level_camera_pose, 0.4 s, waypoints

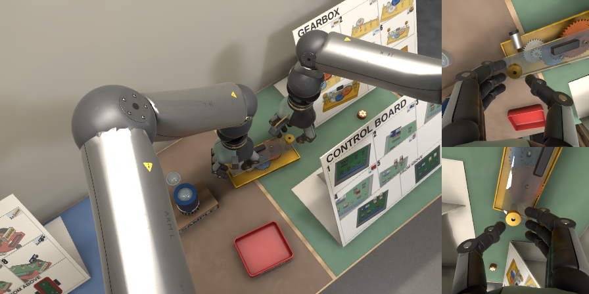R 148 888 496, -1 100 0, -74 0 67, 32, tips 0 -26 144, 23 24 146, 0 24 146, -23 23 146. L -7 887 402, -1 100 0, 100 1 4, 31, tips 0 26 145, 23 -23 147, 0 -23 147, -23 -23 147. Base. Camera 961, -4 89 46, 100 5 0
R537722374499600500426500567032t500500500i500500500m500500500r500500500 L498722350499600500600501504031t500500500i500500500m500500500r500500500 B500500500

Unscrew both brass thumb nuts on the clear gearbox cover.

R537722373499600500438500579025t500508499i500495499m500496499r500495499 L498722350499600500599501486020t500494499i500503499m500503499r500503499
